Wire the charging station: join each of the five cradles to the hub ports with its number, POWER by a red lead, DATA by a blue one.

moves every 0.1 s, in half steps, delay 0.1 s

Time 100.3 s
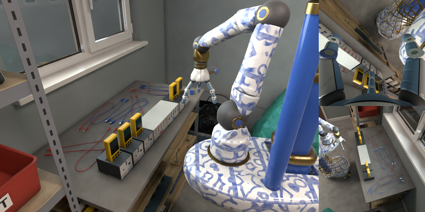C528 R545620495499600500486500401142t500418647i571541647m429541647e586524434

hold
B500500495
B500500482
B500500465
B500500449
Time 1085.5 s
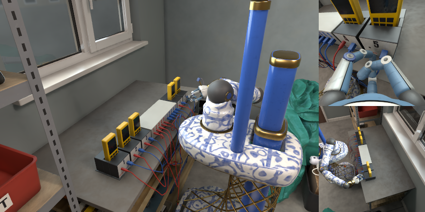C528 R547674603410543498528561574007t500495641i482490595m495506646e626635527

hold
hold
hold
hold
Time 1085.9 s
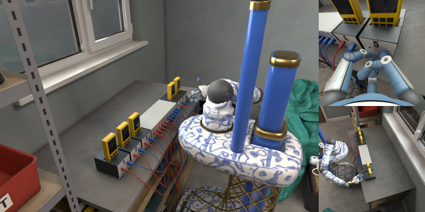C528 R547674603410543498528561574007t500495641i482490595m495506646e626635527

hold
hold
hold
hold
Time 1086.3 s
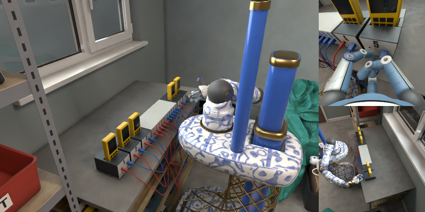C528 R547674603410543498528561574007t500495641i482490595m495506646e626635527

hold
hold
hold
hold
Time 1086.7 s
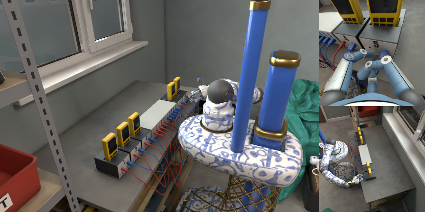C528 R547674603410543498528561574007t500495641i482490595m495506646e626635527

hold
hold
hold
hold
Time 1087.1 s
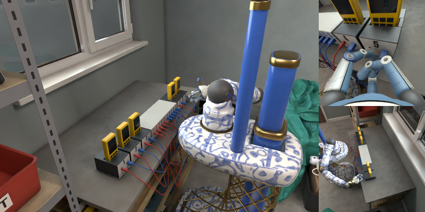C528 R547674603410543498528561574007t500495641i482490595m495506646e626635527

hold
hold
hold
hold
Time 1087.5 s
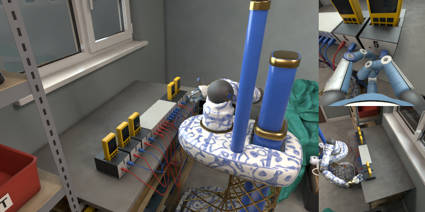C528 R547674603410543498528561574007t500495641i482490595m495506646e626635527

hold
hold
hold
hold
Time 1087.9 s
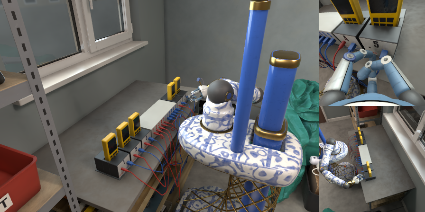C528 R547674603410543498528561574007t500495641i482490595m495506646e626635527

hold
B496501500
B487503500
B474506500
B463509500
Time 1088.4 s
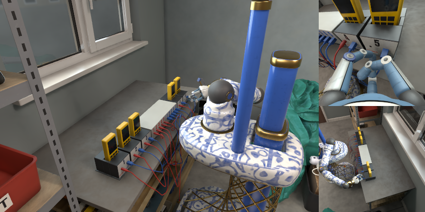C528 R550674601410543498528561574007t500495641i482490595m495506646e631635523

B453511500
B446512500
B441513500
B439514500
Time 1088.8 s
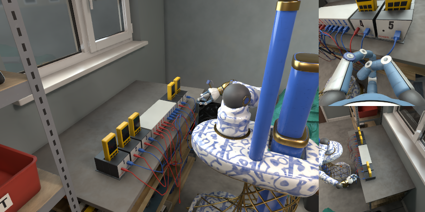C528 R567674586410543498527561574007t500495641i482490595m495506646e648635508

B438515500
B441514500
B446513501
B453511501
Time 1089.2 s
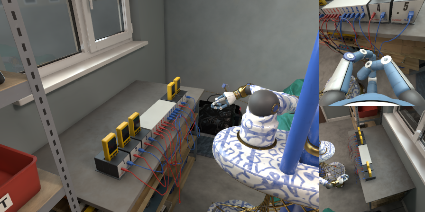C528 R587673569410543498527561574007t500495641i482490595m495506646e668635491

B462509500
B473506499
B485503500
hold
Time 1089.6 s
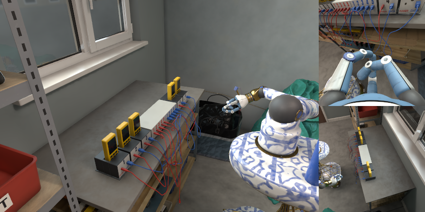C528 R599673559410543498527561574007t500495641i482490595m495506646e678635483

hold
hold
hold
Rt500494500
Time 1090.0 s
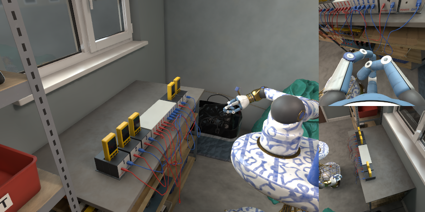C528 R599674559410543498527561574007t500495641i482490595m495506646e678635483

Rt500487501
Rt500487501
Rt500487500
Rt500487500
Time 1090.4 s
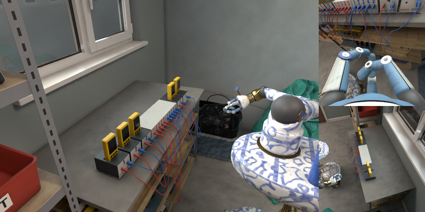C528 R599674559410543498527561574013t500482642i482490595m496503645e678635483

Rt500486500
Rt500485500
Rt500490500
hold
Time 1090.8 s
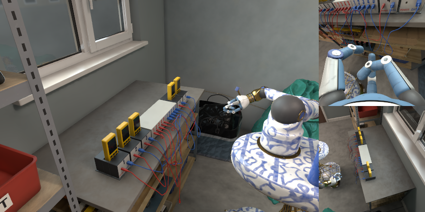C528 R599674559410543498527561574025t500465642i482490595m496502645e678635483

hold
R492512491490508495500
R483526480478516490500
R472538471467526486500
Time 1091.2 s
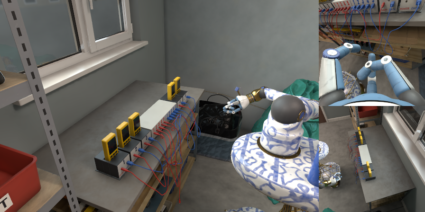C528 R598676557411545499532564570027t500462642i482490595m496502645e680634481

R466548463457532481500
R464554458453536479500
R461556457452538478500
R461558457451538476500
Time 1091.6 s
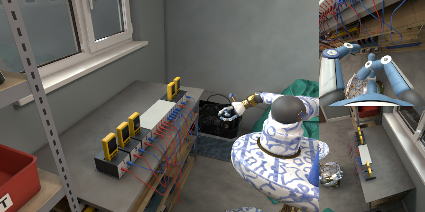C528 R591687549418558504555575536027t500462642i482490595m496502645e683627481

R461558457449538478500
R461558457449538478500
R461558457451538476500
R461560457451538476500
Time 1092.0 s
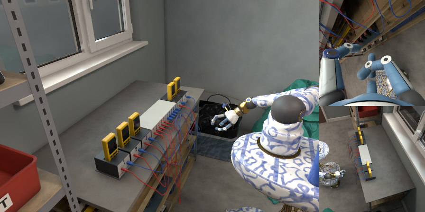C528 R582700540430572501571569490027t500462642i482490595m496502645e676614493

R461560457448538476500
R461560457448538476500e408464568
R460560460451538476500e405478561
R460560460451538476500e410496548
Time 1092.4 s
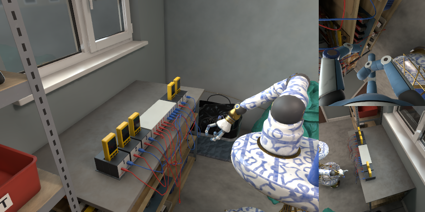C528 R574714531443581490572544446027t500462642i482490595m496502645e657607507

R462556459451538476500e421522537
R467548465459532480500e439528524
R474540472467524483500e462536511
R483528480477518488500e480534504
